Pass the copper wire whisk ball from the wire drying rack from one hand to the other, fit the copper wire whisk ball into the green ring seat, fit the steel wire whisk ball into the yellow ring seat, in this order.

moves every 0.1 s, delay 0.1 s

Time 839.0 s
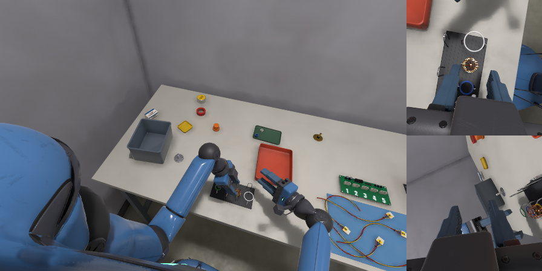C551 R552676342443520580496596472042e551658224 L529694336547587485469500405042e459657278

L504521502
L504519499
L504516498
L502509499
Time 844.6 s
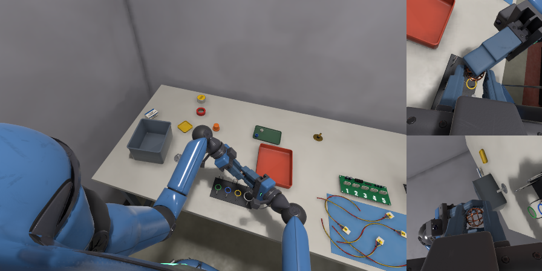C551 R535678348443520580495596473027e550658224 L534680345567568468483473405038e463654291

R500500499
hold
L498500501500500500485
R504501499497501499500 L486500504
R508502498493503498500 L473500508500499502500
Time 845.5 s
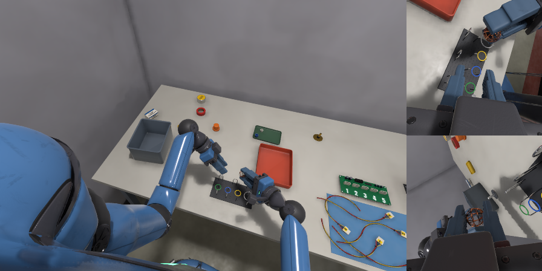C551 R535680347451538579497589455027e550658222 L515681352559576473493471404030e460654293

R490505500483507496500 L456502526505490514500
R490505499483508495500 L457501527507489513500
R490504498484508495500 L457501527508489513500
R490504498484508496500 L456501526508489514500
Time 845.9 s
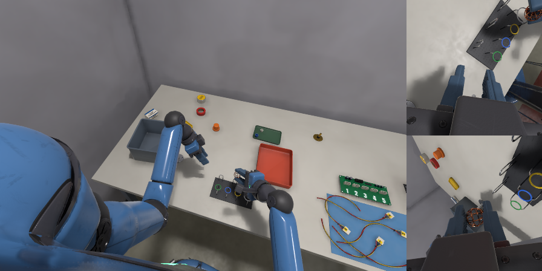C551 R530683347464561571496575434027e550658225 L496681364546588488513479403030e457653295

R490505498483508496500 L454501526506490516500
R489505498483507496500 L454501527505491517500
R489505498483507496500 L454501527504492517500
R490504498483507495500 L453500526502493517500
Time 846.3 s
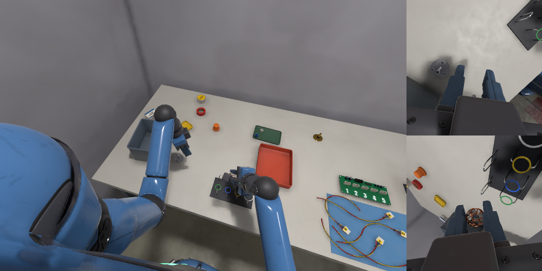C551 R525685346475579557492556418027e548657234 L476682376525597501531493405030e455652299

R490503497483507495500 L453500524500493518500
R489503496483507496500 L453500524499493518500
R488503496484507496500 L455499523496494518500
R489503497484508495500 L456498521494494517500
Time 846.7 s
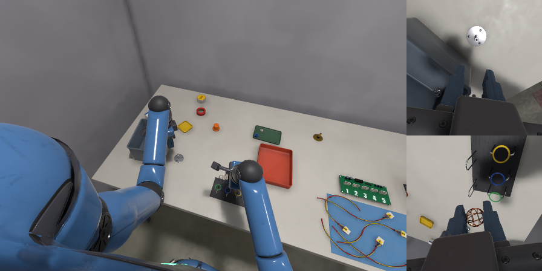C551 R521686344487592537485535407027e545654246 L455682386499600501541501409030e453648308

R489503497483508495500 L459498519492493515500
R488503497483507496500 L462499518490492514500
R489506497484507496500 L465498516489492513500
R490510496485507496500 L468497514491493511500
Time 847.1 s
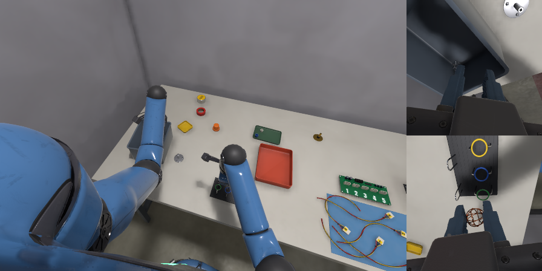C551 R516688343497599513475512404027e539649259 L437682394478597485551498414030e451639322

R493517497490504498500 L472497513495495510500
R497521498496502499500 L477498511498496509500
R499514498499501500500 L487498506
L496498502501500502500
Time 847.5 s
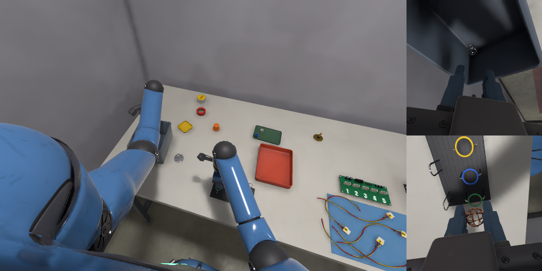C551 R513696342501600500469500405027e536645265 L426681399467591476558499418030e449628333

hold
hold
R501506500
R501512500
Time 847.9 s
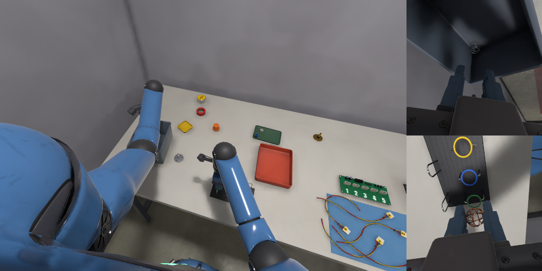C551 R513696342500600500470500405027e536645266 L425681400466591477557500418030e449628334

R501513500
R501512500
R501512500
R500511500
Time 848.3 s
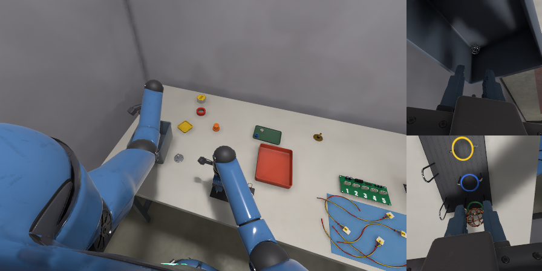C551 R514702342500600500470500405027e536645265 L426681400466591477557500418030e449628333

R500507500
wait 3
R500499500500500500515
hold
hold
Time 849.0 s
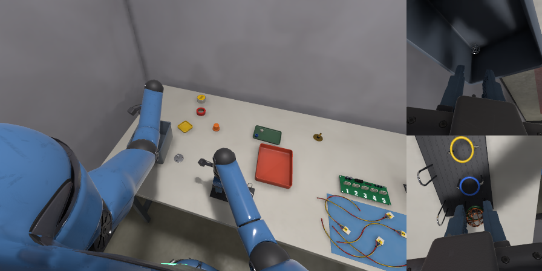C551 R514705342500600500470500405027e536645265 L426681400466591477557500418030e449628334

hold
hold
hold
R500493500 L499502499
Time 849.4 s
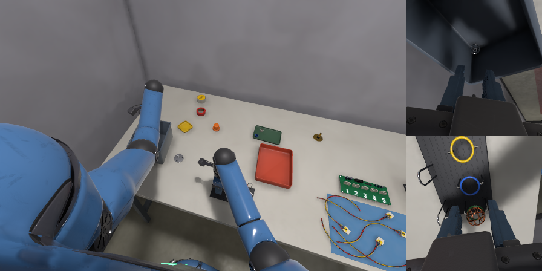C551 R514705342500600500470500405042e536645265 L426681400466591477557500418030e449628334

R501481500 L498507497
R509475497 L497510496
R523475493 L497510497
R535480489 L496512497
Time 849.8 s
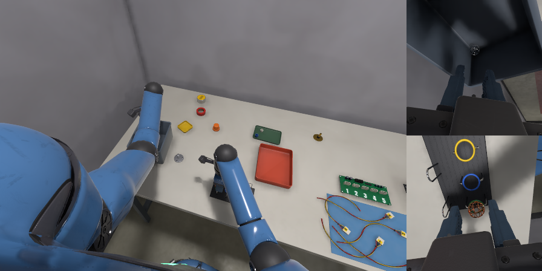C551 R515698342500600501470500405042e537646265 L425684399466591477557500418030e449628333

R542487487 L496514496
R546492487 L496515495
R547493487 L495515495
R546494487 L494515496
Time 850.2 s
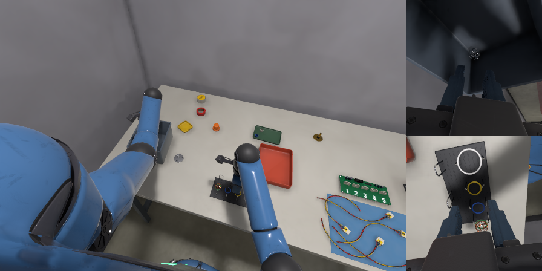C551 R533691337500600501470501405042e544649259 L423690397466591477557500418030e448630332

R545494487 L495515496
R546493487500500499500 L495516496
R546493487501500499500 L495515496500500500500
R545493488502500499500 L496513496
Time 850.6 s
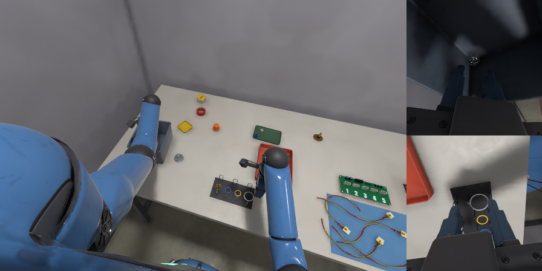C551 R553688331500600501470501405042e551652254 L421697396466591477557500418030e447631331

R544494488503500499500 L497510497
R538495489 L497508497
R529495492502500499500 L497508497
R518497496 L498507498
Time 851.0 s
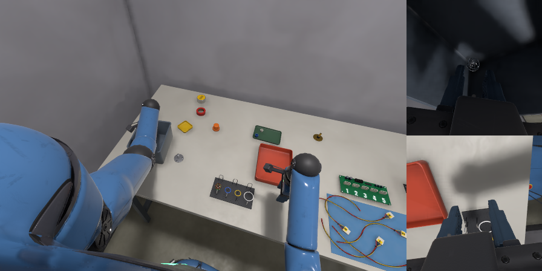C551 R572686326500600504470504405042e556653249 L419702394466591476557500418030e446631330

R507499498
hold
R500500500500500499500
hold
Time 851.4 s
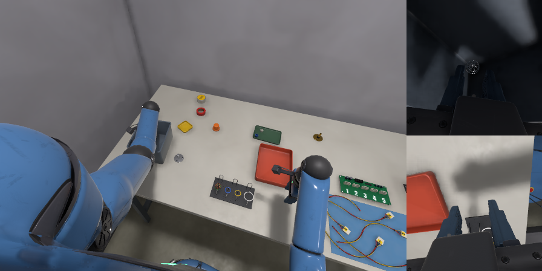C551 R577685325501600506470506405042e557653248 L418704394466591477557500418030e446631330

hold
L497510498
L493520496499499501500
L492520496
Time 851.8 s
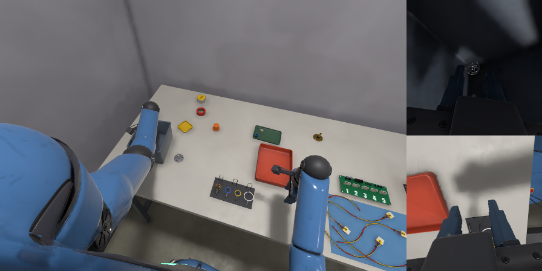C551 R577685325502600506470506405042e557653249 L418706394466591476557500418030e445630331

L494515497
L495513496
L495510497
L497505498
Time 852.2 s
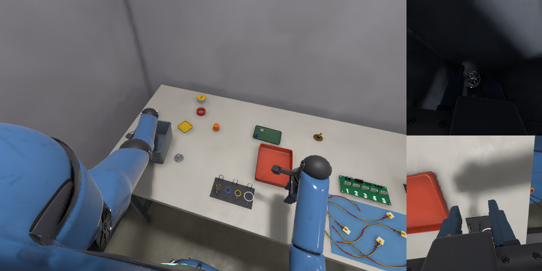C551 R577685325502600506470506405042e557653248 L415713391466591475558500419030e444627334

L499501499
hold
L500500500500500500489
hold
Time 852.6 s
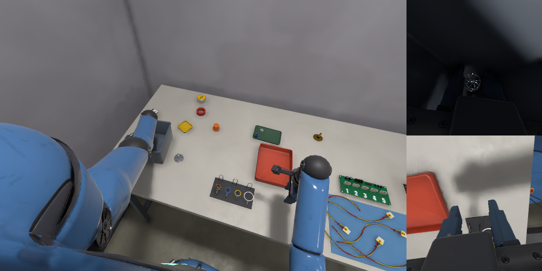C551 R577685325502600506470506405042e557653248 L414715391466591475558500419030e443626335

hold
hold
hold
L504498503502500497500
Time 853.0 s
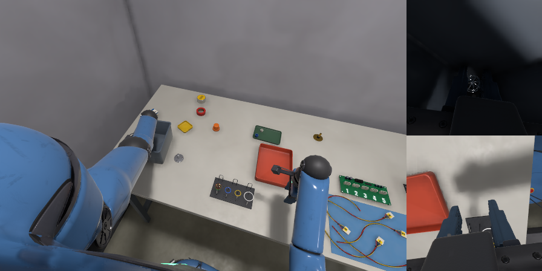C551 R577685325502600506470506405042e557653248 L414715391466591475558500419022e443626335

L508496506504500495496
L511498507504500494500
L513500509505500493500
L512500508505500494500
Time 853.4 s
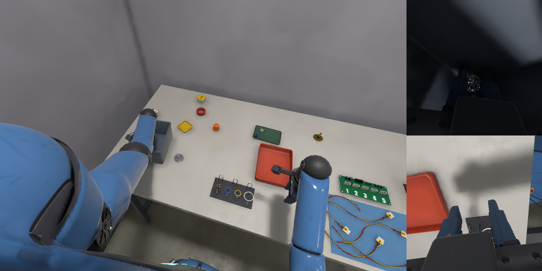C551 R577685325502600506470506405042e557653248 L417714393471594479558500419021e443629332

L508500505503500495517
L504500503
L501500501501500499500
hold
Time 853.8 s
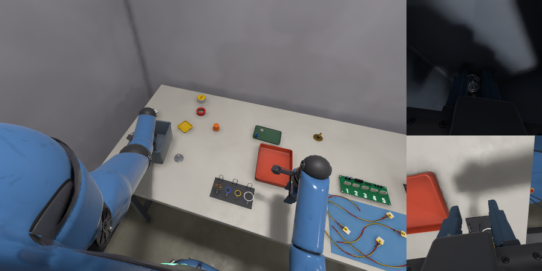C551 R577685325502600506470506405042e557653248 L421714396478596484558500419021e443630331

L500500500
hold
hold
L496501497
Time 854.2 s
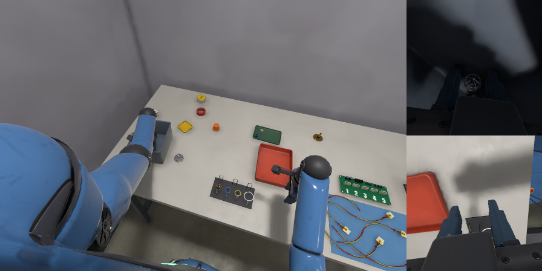C551 R577685325502600506470506405042e557653248 L421714396479596485558500419038e443630331

L494503495
L495502496
hold
hold
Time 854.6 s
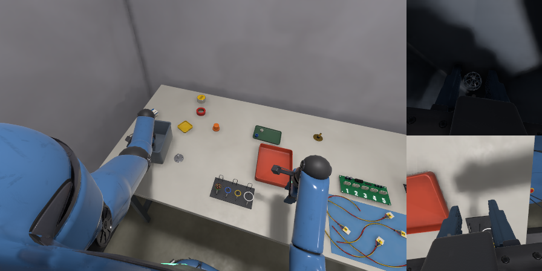C551 R577685325502600506470506405042e557653248 L419715395479596485558500419038e443631329

L501500500
hold
hold
L500499500500500500485
hold
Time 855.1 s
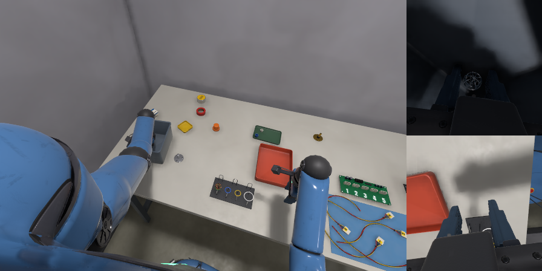C551 R577685325502600506470506405042e557653248 L419715395478596485558500419038e443631329

hold
hold
L500500500500500500493
hold
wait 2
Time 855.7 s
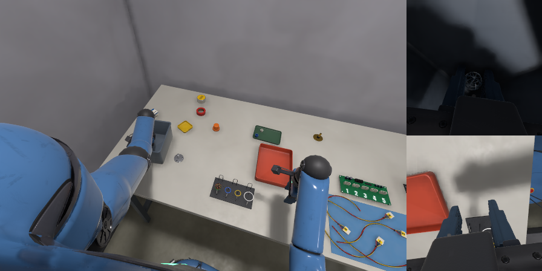C551 R577685325502600506470506405042e557653248 L419715395478596485558500419027e443631330

L503486502
L506471504500501499500
L508459506500504498500
L509452507500506497500
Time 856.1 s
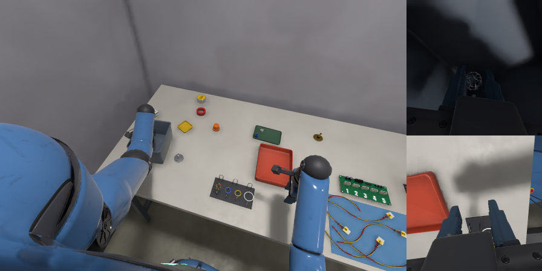C551 R577685325502600506470506405042e557653248 L421707396479597485557500418027e443633328

L512449507500508495500
L518453503500509494500
L530468491500510494500
L541484480501511493500
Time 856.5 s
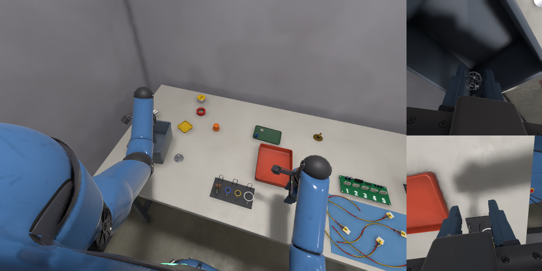C551 R577685325502600506470506405042e557653248 L428686398485598489546497411027e445635326

L546495475503510494500
L548500473504510495500
L548502472505510494500
L547502472506509494500
